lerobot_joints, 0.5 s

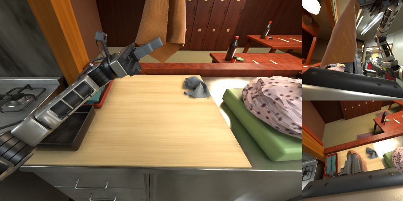R joints 154 12 -106 78 101 -81 66, 479 -33 514, 81 -5 -58, -6 -100 0, 2. L joints 52 26 -46 89 -14 50 92, 466 -15 320, -10 -86 50, -99 12 0, 2. Torso joints 474. Base. Head 0 40. Camera 125 0 415, 77 0 -64, 0 -100 0
{"right_j1.pos": 154.4, "right_j2.pos": 12.1, "right_j3.pos": -106.2, "right_j4.pos": 78.2, "right_j5.pos": 101.2, "right_j6.pos": -81.2, "right_j7.pos": 65.6, "right_grip.pos": 2, "left_j1.pos": 52.4, "left_j2.pos": 25.7, "left_j3.pos": -46.1, "left_j4.pos": 88.5, "left_j5.pos": -13.9, "left_j6.pos": 49.6, "left_j7.pos": 91.6, "left_grip.pos": 2, "t1.pos": 474.1, "forward.pos": 0.0, "left.pos": 0.0, "turn_left.pos": 0.0, "pan.pos": 0.0, "tilt.pos": 39.9}

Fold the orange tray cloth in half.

{"right_j1.pos": 154.4, "right_j2.pos": 12.2, "right_j3.pos": -106.2, "right_j4.pos": 78.2, "right_j5.pos": 101.2, "right_j6.pos": -81.2, "right_j7.pos": 65.6, "right_grip.pos": 3, "left_j1.pos": 52.4, "left_j2.pos": 25.7, "left_j3.pos": -46.1, "left_j4.pos": 88.5, "left_j5.pos": -13.9, "left_j6.pos": 49.5, "left_j7.pos": 91.6, "left_grip.pos": 3, "t1.pos": 474.2, "forward.pos": -0.1, "left.pos": 0.0, "turn_left.pos": 0.0, "pan.pos": 0.0, "tilt.pos": 39.9}
